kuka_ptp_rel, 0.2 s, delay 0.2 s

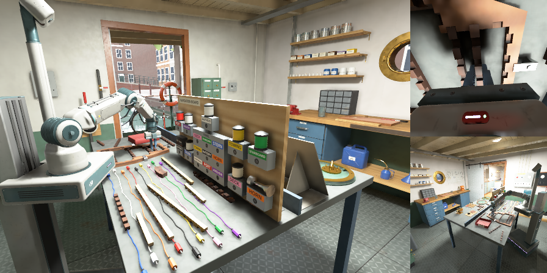R joints -59 69 21 58 -23 58 -37, 300 628 885, -1 0 -100, 89 46 -1, 15. Torso joints 611. Base. Camera 589 -874 1348, 6 97 -25, 100 -7 -2

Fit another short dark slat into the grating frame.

PTP_REL {A1 -0.41, A2 0.75, A3 -0.01, A4 -1.36, A5 0.03, A6 0.58, A7 -0.07}
GRIP(0.0)
